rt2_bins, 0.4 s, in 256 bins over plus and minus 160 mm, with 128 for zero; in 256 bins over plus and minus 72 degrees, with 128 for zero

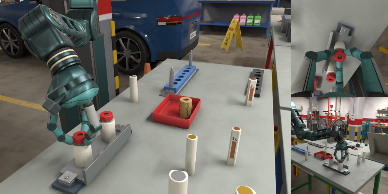R 458 -285 945, 0 1 -100, -98 -21 0, 27, tips 0 -22 151, 19 11 151, -18 10 151. Base. Camera 894 -467 1246, -69 59 -42, 66 75 -2

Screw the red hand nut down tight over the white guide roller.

0 128 128 128 128 128 72 231 128 115 134 143 137 137 112 137 138 128 128 128
